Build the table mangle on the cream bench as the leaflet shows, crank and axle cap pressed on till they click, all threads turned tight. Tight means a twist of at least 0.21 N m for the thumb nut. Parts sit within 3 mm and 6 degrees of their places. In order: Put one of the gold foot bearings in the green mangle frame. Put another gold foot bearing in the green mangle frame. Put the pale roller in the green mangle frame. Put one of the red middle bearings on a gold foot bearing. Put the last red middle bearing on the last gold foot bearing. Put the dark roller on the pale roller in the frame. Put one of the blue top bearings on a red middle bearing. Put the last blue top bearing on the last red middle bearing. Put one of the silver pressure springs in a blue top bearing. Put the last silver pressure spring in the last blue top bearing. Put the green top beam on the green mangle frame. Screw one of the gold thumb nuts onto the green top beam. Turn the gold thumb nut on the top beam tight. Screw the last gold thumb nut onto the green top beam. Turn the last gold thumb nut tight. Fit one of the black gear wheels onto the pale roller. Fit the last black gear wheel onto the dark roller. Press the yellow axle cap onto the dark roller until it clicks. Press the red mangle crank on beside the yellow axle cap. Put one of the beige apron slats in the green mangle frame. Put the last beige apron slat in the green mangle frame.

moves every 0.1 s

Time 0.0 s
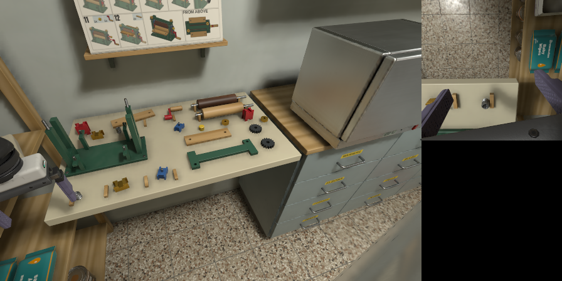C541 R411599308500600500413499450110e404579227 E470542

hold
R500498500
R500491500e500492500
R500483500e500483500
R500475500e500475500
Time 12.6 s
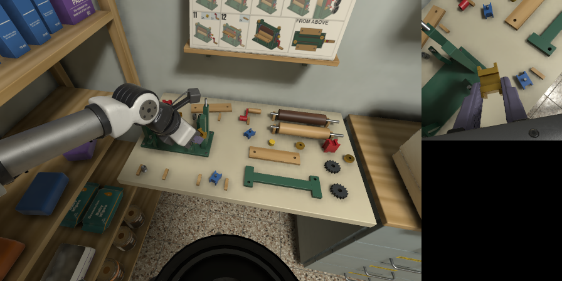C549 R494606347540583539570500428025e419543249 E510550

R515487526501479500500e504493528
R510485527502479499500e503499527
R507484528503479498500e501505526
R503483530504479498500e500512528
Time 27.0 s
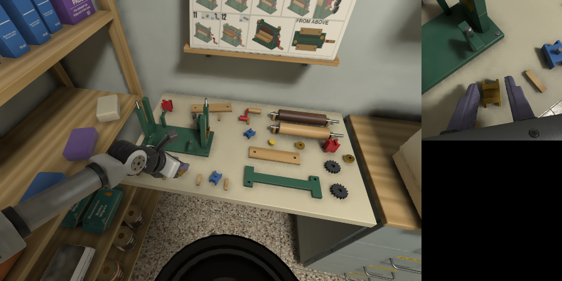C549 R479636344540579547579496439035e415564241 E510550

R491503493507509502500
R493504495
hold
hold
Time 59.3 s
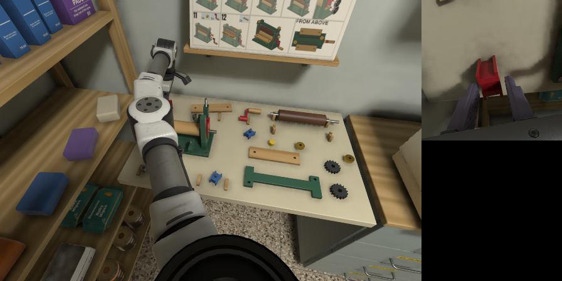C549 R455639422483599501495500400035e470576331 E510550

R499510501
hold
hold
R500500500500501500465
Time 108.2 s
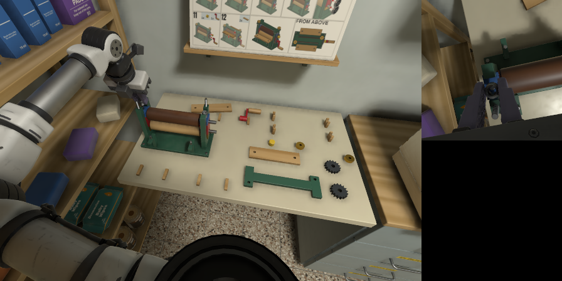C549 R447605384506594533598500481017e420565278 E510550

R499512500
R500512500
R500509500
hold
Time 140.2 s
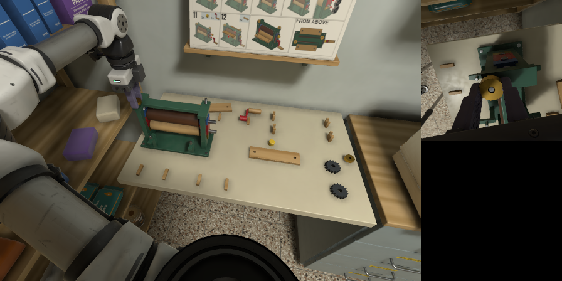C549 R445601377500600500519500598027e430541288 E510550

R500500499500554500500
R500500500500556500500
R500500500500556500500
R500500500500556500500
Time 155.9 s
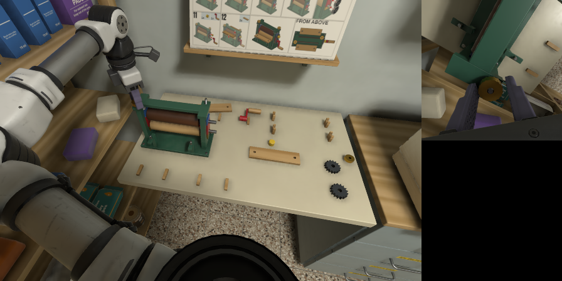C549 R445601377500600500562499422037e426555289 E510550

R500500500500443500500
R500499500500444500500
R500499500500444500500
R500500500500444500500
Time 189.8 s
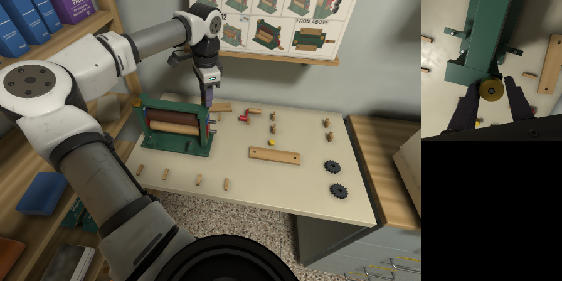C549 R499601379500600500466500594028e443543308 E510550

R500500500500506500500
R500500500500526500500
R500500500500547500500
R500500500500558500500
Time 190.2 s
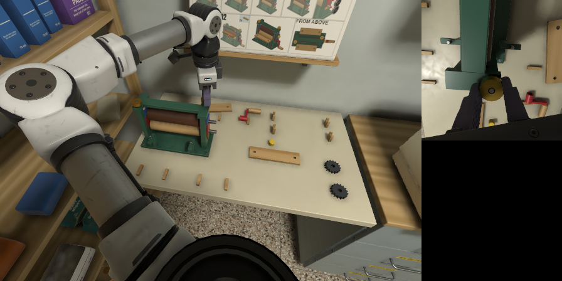C549 R499601379500600500498500600027e443545308 E510550

R500500500500560500500
R500500500500560500500e497515503
R500500500500560500500
R500500500500560500500
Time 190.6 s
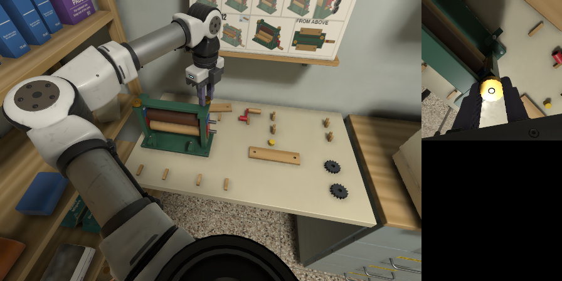C549 R499601379500600500572500569027e442551309 E510550

R500500500500560500500
R500500500500561500500
R500500500500561500500
R500500500500560500500
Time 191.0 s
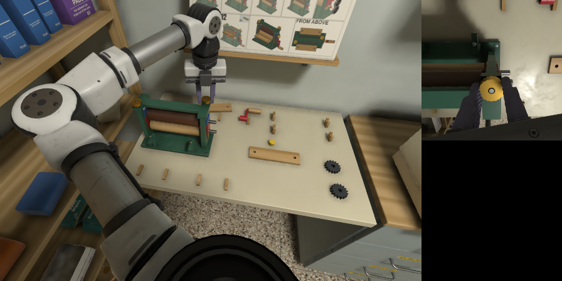C549 R499601379500600500600500492027e441555310 E510550

R501500500500560500500
R501500500500560500500
R501500500500561500500
R501500500500561500500e500512503
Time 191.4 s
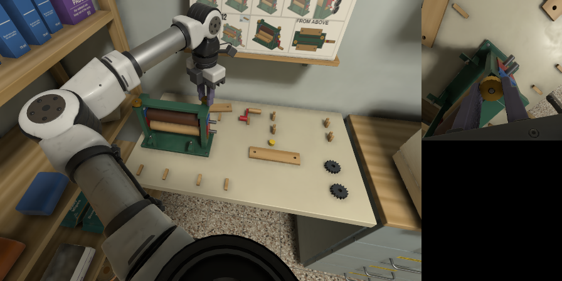C549 R499601379500600500561500421027e441558311 E510550

R501500500500560500500e500508502
R501500500500560500500e500493498
R501500500500560500500
R501499500500561500500
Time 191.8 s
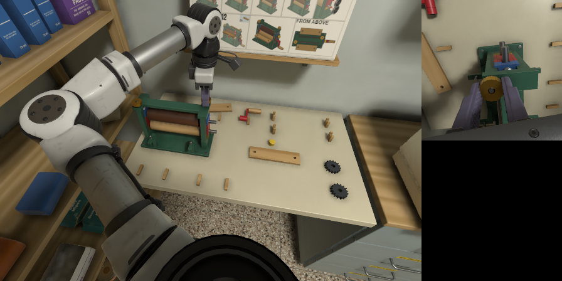C549 R499601379499600500483500401027e441557311 E510550

R501499499500561500500
R501499499500561500500
R501499499500560500500e500495499
R501499499500560500500
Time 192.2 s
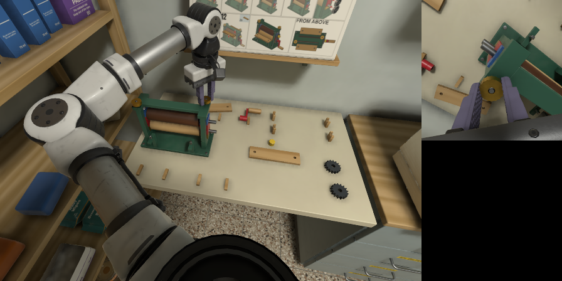C549 R499601379499600500415499447027e441559311 E510550

R501499499500560500500
R501499499500561500500
R501499499500557500510
R501499499500539500500
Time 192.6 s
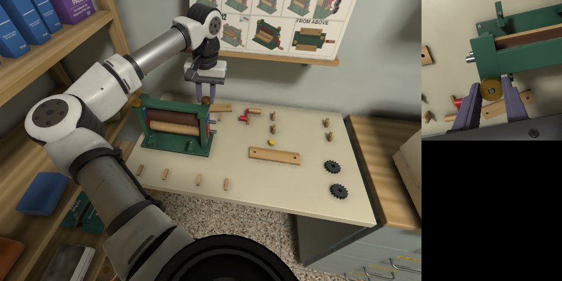C549 R499602379500600500403500526027e441560311 E510550

R501499499500519500500
R500499499500506500500
hold
hold
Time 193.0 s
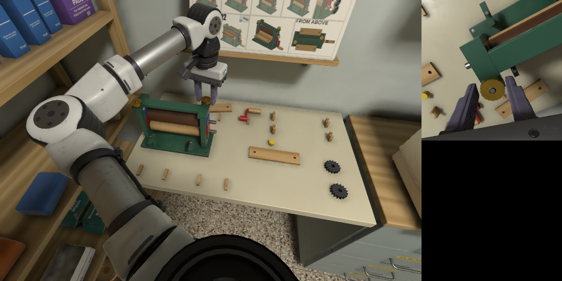C549 R499601379500600500409500542037e441561311 E510550

hold
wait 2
R500500500500478500500
R500500500500457500500
R500500500500445500500
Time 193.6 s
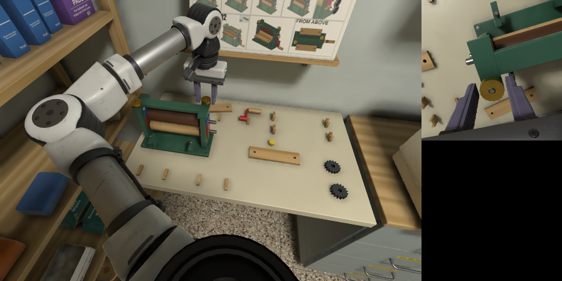C549 R499601379499600500401499515037e441560311 E510550

R500500500500444500500
R500500500500443500500
R500500500500443500500
R500500500500444500500
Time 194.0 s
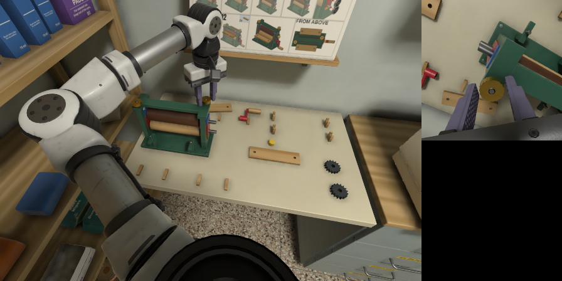C549 R499602379499600500419499441037e441557311 E510550

R500500500500444500500
R500500500500444500500
R500500500500444500500e501488497
R500500500501444500500
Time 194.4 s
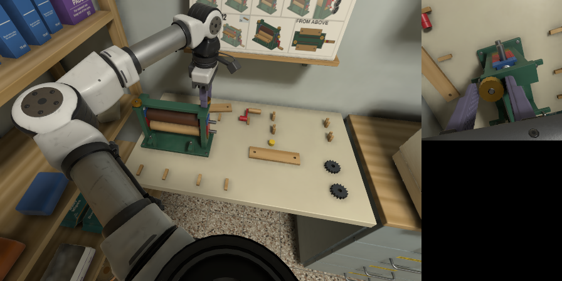C549 R499602379499600499484499401037e442553310 E510550

R500499500501444500500
R501499500500444499500
R500500500500444499500
R500500500500443500500
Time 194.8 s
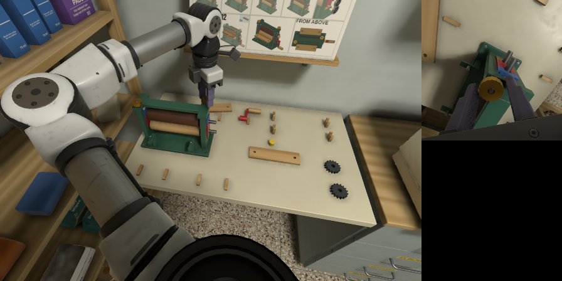C549 R499601379500600500558500418037e442548309 E510550

R500500500500443500500
R500500501500444500500
R500500500500444500500
R500500500500444500500e500500500
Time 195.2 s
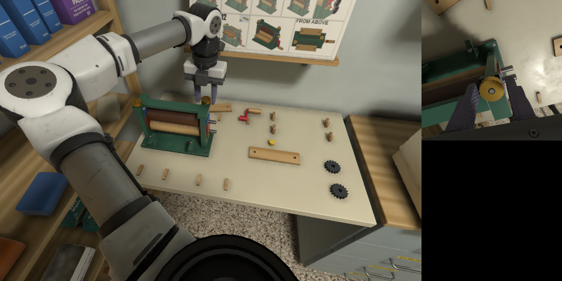C549 R499602379500600499598500483037e443543308 E510550

R500499500500444500500
R499500500500444500500e500500500
R500499500500444500500e499502500
R500501500500444500500
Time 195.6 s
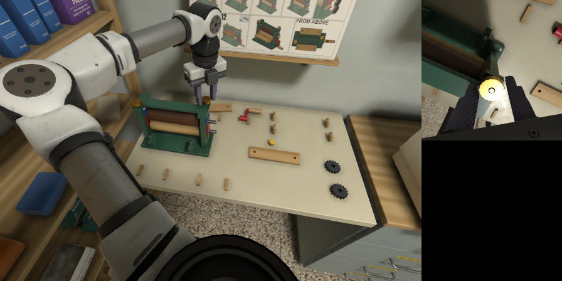C549 R499601379500600500582501557037e443544308 E510550

R500501500500443500500e501498500
R500500500500443500500e500502501
R500500499500444500500
R500500500500444500500
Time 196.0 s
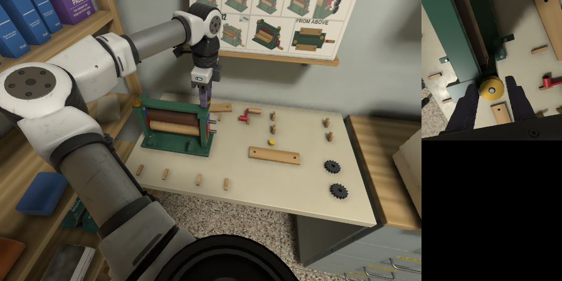C549 R499602379500600500518501598037e443544308 E510550

R500499500500447500463e504488498
R500500500500463500500
R500500500500482500500
R500500500500497500500
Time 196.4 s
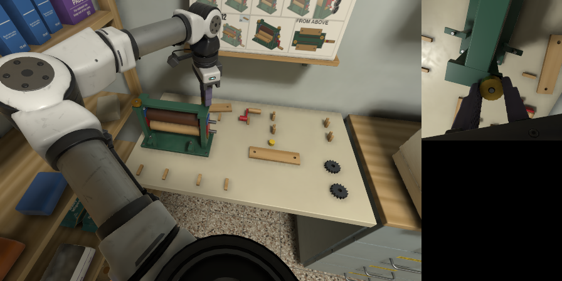C549 R499601379500600500466500594027e444540307 E510550

R500500500500506500500
R500500500500525500500
R500500500500543500500
R500500500500553500500
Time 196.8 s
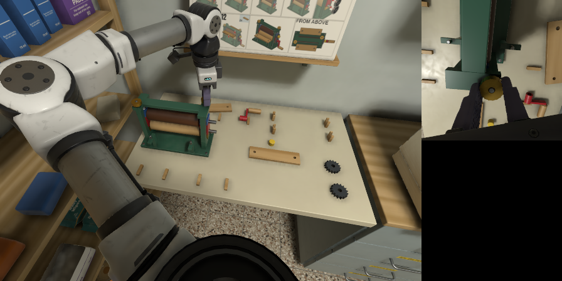C549 R499601379500600500496500600027e443542307 E510550

R500500500500555500500
R500500500500555500500
R500500500500555501500e497516504
R500500500500555501500
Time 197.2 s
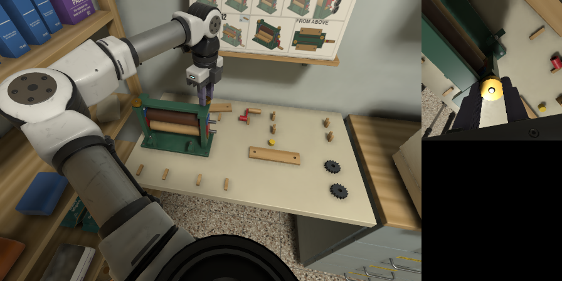C549 R499601379500600500566500575027e442548308 E510550

R500500500500556500500
R500500500500556500500
R500500500500555500500
R500500500500555500500
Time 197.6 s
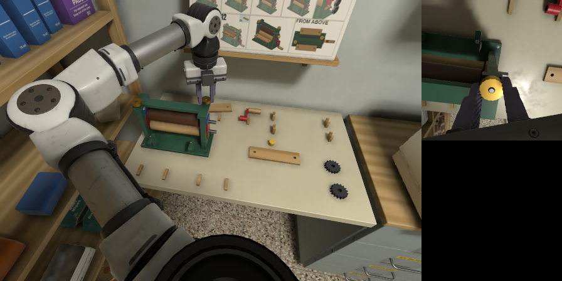C549 R499601379500600500600500508027e441552309 E510550

R501500500500555500500
R501500500500556500500
R501500500500556500500
R501500500500556500500
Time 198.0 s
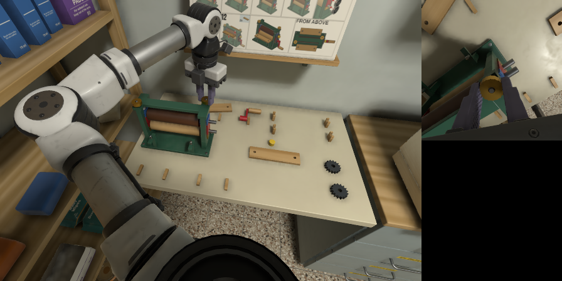C549 R499601379500600500577500437027e441556310 E510550

R501500500500555500500
R501500500500555500500
R501500500500555500500
R501500500500556500500
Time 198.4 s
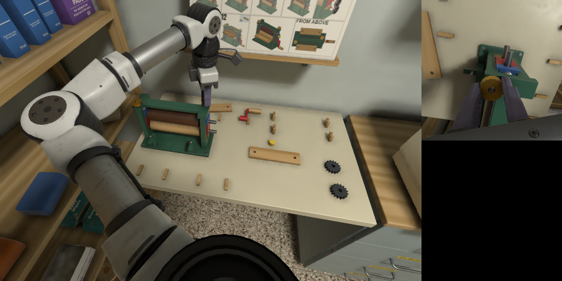C549 R499601379500600500512500401027e441558311 E510550

R501500500500556500500e500496499
R501500500500556500500
R501500500500555500500
R501500499500555500500
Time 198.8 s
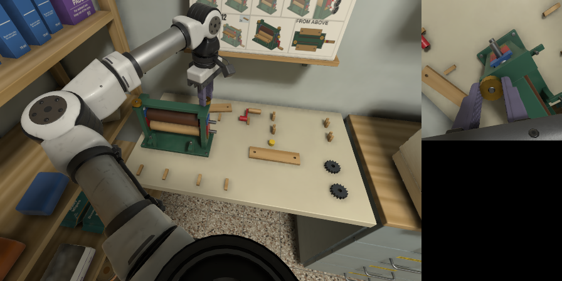C549 R499602379500600500440499420027e441558311 E510550

R501500499500552500500
R501500499500535500500
hold
R501500499500503500500
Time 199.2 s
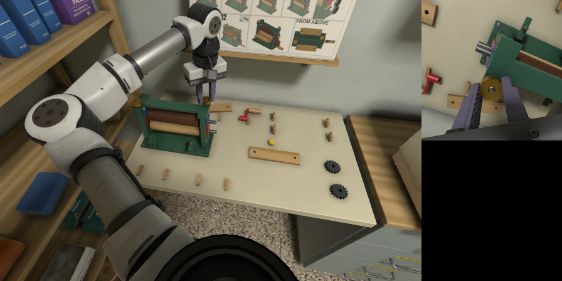C549 R499601379499600500409499458027e441560311 E510550

hold
hold
R501500499500515500500
R501500499500530500500
R501500499500538500500e500488497
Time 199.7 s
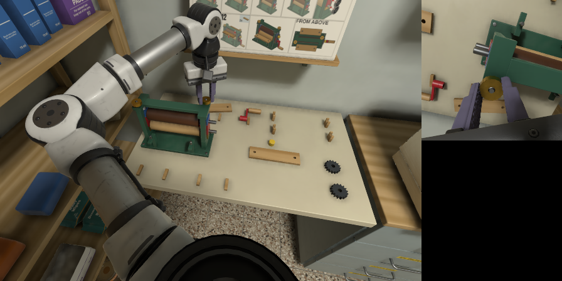C549 R499601379499600500403499475027e441560311 E510550

R501500499500536500500
R501500499500525500500
hold
hold
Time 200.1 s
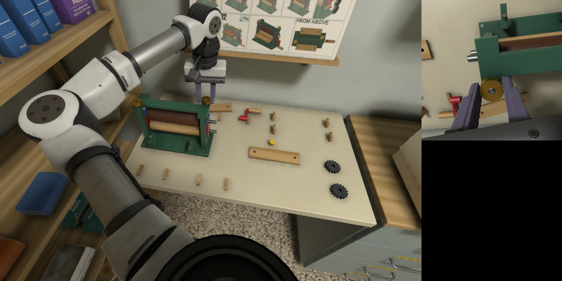C549 R499601379499600500400499508028e441557311 E510550

hold
R501500501500502500510
R501500501500502500508
hold
hold
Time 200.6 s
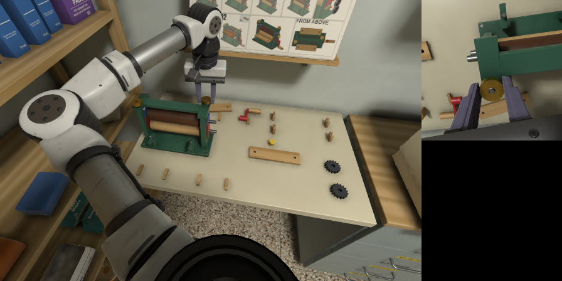C549 R499601379499600500400499510036e441557311 E510550

R500500500
hold
R499495499500499500518
R500486498500498500500
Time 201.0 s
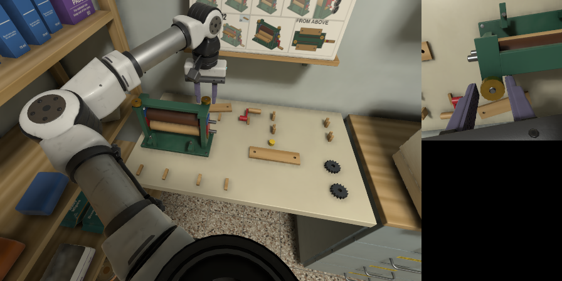C549 R499601379499600500400499510036e441557311 E510550

R506476490499495499500
R515470475498490496500
R526471463497486494500
R534478460496483494500
